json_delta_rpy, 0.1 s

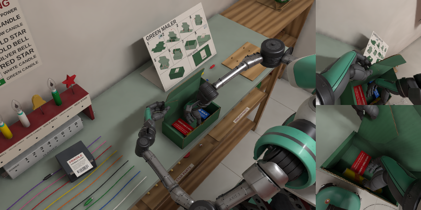R 458 109 50, -33 2 -94, 94 -4 -33, 30, tips 15 24 125, 21 69 126, 4 69 126, -13 70 122, -28 72 109. L 543 202 167, -16 -97 -16, -99 17 -3, 0, tips 16 -42 124, 23 -57 125, 5 -57 122, -11 -55 119, -27 -58 109. Base. Camera 9 809 1142, 45 -46 -76, -72 -69 0

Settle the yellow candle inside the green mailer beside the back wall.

{"right": {"position": {"x": -2.1, "y": -0.1, "z": -2.7}, "rotation": {"roll": 0.2, "pitch": 3.4, "yaw": 0.0}}}
